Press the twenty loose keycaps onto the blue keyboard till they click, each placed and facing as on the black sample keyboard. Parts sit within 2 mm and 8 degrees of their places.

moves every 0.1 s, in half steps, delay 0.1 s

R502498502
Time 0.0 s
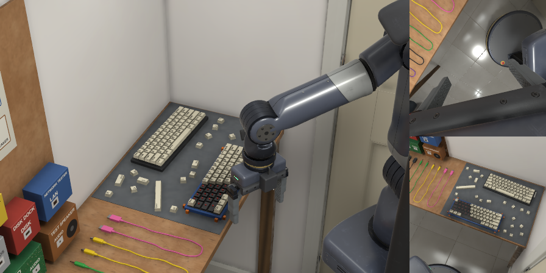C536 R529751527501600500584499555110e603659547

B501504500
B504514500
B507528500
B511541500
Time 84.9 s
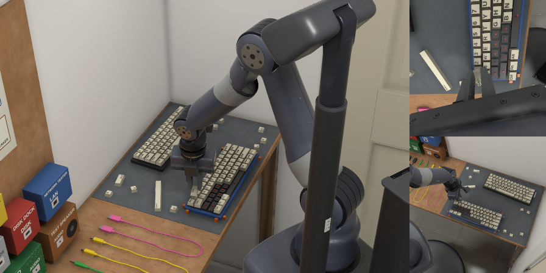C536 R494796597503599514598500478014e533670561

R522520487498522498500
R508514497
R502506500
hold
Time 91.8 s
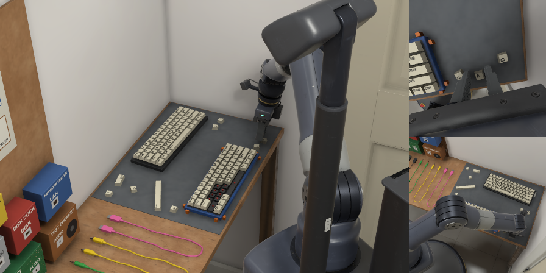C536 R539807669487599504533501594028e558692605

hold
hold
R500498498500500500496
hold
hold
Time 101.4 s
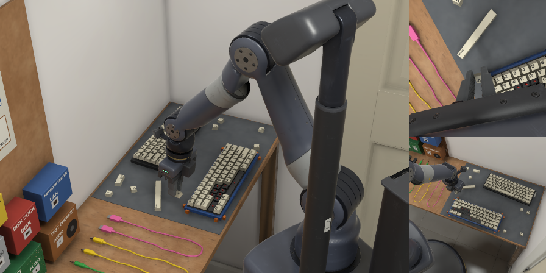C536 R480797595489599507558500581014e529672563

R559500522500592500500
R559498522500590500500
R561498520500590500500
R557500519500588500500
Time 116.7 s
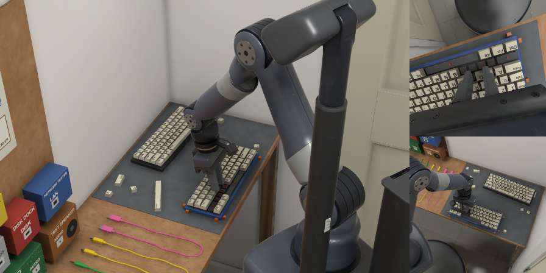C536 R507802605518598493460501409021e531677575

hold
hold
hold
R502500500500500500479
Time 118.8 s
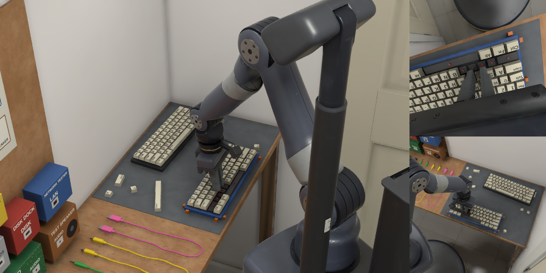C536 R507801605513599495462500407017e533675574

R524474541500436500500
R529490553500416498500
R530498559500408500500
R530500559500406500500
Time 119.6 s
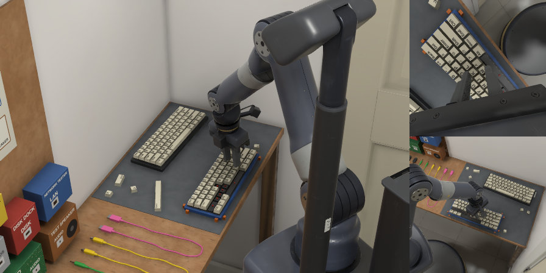C536 R518797627509599510574500432028e541673577

R525500553500406500500
R523500551502406500500
R523498549502406500500
R523498549500406498500
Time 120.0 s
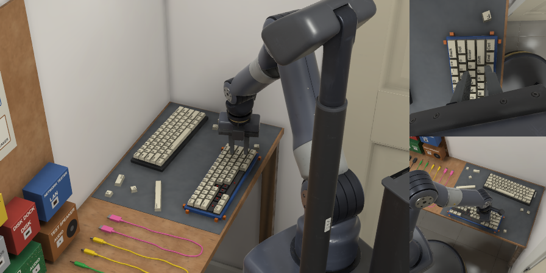C536 R523797639500599514600500496028e546675582

R522500547500406498500
R524500547500404500500
R524502543500406500500
R524506543502408500500
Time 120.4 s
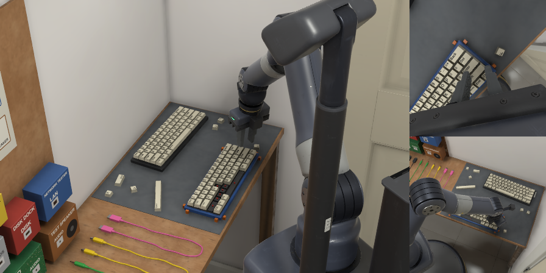C536 R527797650492599510579501562028e551678589

R526516541502408500500
R525522537500414500500
R520516528500434500500
R513508519500456500500
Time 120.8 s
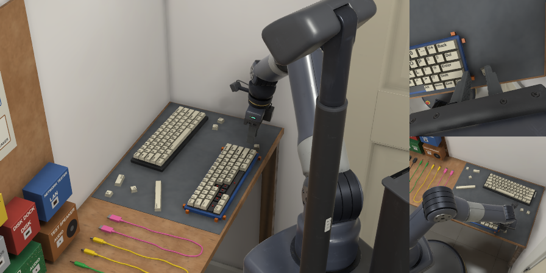C536 R532801658487599502526501597028e554684597

R507514507502478500500
R504524501502492500500
R502522498
R500514498
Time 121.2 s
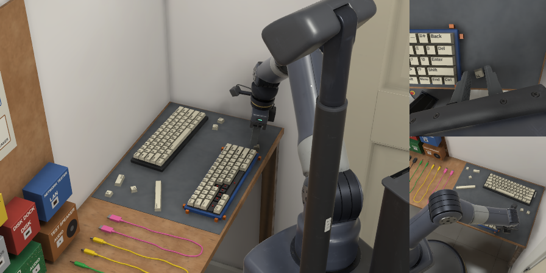C536 R534805660486599501511500599028e555688601

R500506498
hold
hold
R500508500
R500516500500502500484
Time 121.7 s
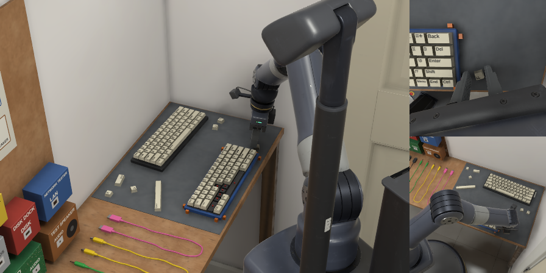C536 R533806660487599501511500599028e555689602

R500514498
hold
R502498498
R502498500500500500496
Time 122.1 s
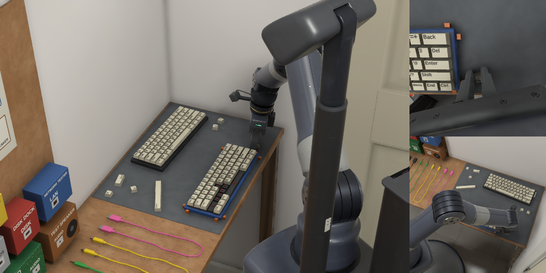C536 R533809660487599501512500599014e554690603

hold
hold
hold
R500462498
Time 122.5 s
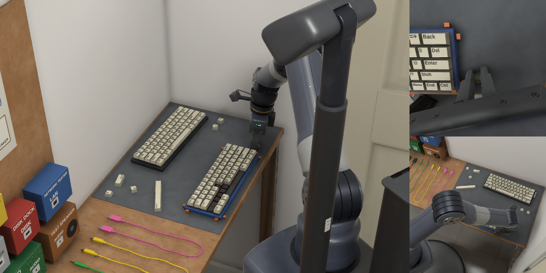C536 R533809660487599501512501599014e555690603

R499430496500502500500
R492432483500518500500
R481458466500536500500
R469478448500558500500
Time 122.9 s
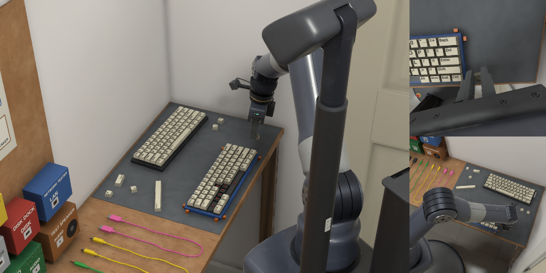C536 R532797658487599502521500598014e555684597

R461492435500576500500
R458498429500584500500
R458498427500584502500
R460498427500584502500
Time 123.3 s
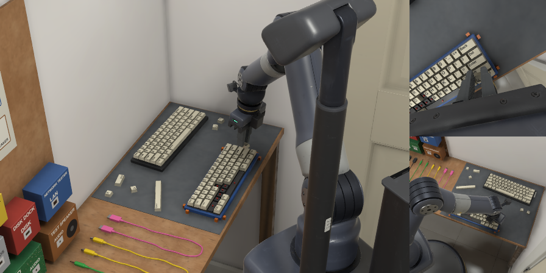C536 R524796644491599510570499572014e551676587

R459500423500586500500
R459500423498588500500
R459500423498588502500
R462500424500584502500
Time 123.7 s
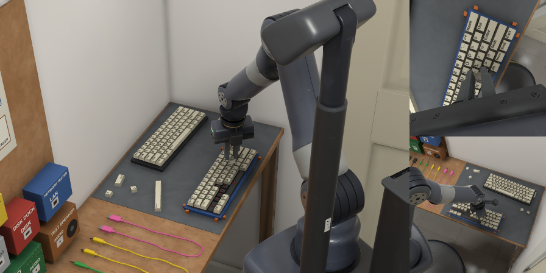C536 R515796628499599514599499516014e545672577

R466504428500578500500
R474512443500562500500
R483522462498542502500
R493520481498522502500
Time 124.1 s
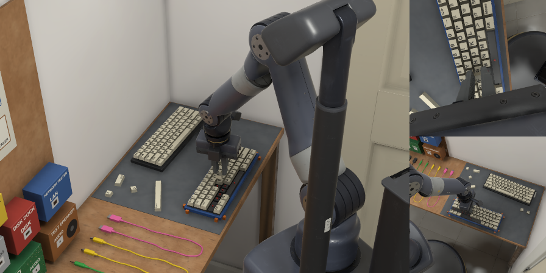C536 R509798614506599513594499466014e538671571

R497512494
R500506500
hold
hold
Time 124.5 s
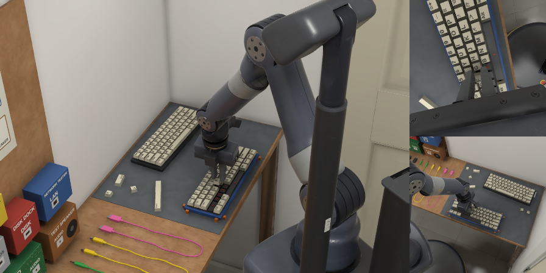C536 R508801612506599512592499460014e536672572

R502506500
R502514500
R502514500500502500500
R502508500
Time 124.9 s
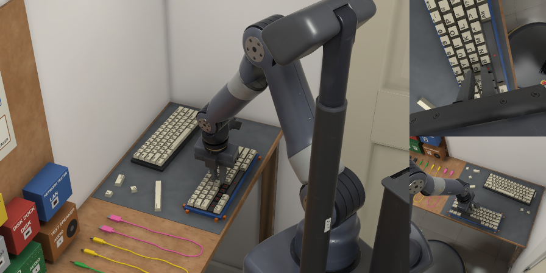C536 R508802613506599512592499460014e535673572

R502504500
R502500500500500500510
R502498500500500500507
hold
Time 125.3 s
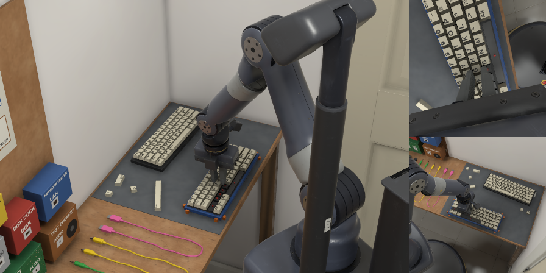C536 R508803613506599512591499459019e535674573

hold
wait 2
R502494500
R502490498
R502490498
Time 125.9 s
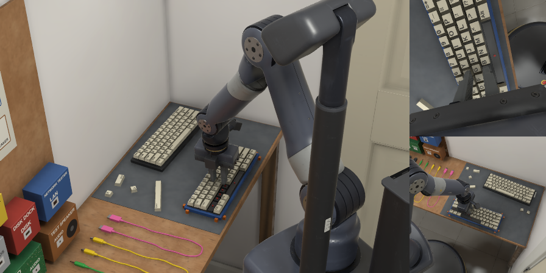C536 R508803613506599512591499459021e535674573

hold
hold
R500498500500500500479
hold
